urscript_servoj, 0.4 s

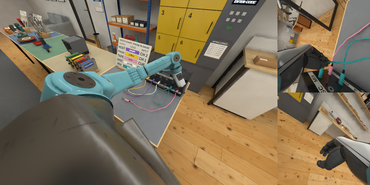R joints 107 90 -98 122 72 -63 36, 428 -402 1123, 0 0 -100, 100 0 0, 24, tips 15 27 124, 23 66 125, 7 67 125. L joints 55 32 -31 63 72 -85 -93, 576 285 976, 31 11 -94, 11 98 15, 0, tips 17 -49 123, 28 -51 126, 5 -55 126. Torso joints 394. Base. Head 55 48. Camera 87 64 1449, 39 54 -75, 82 -58 0
servoj([1.8697, 1.5688, -1.7168, 2.1291, 1.2525, -1.1009, 0.6363]) # right
rq_move(190) # right
set_thumb([0.015, 0.027, 0.124]) # right
set_index([0.023, 0.066, 0.125]) # right
set_middle([0.007, 0.067, 0.125]) # right
servoj([0.9518, 0.5558, -0.5415, 1.1057, 1.2600, -1.4821, -1.6220]) # left
rq_move(255) # left
set_thumb([0.017, -0.049, 0.123]) # left
set_index([0.028, -0.051, 0.126]) # left
set_middle([0.005, -0.055, 0.126]) # left
set_torso([0.394])
set_base([0.000, 0.000, 0.0000])
set_head([0.9537, 0.8416])

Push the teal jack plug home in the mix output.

set_index([0.024, 0.066, 0.125]) # right
servoj([0.9510, 0.5597, -0.5374, 1.1129, 1.2611, -1.4793, -1.6193]) # left
rq_move(190) # left
set_thumb([0.015, -0.026, 0.125]) # left
set_index([0.024, -0.067, 0.125]) # left
set_middle([0.006, -0.068, 0.125]) # left
set_base([0.000, 0.000, -0.0001])
set_head([0.9519, 0.8416])
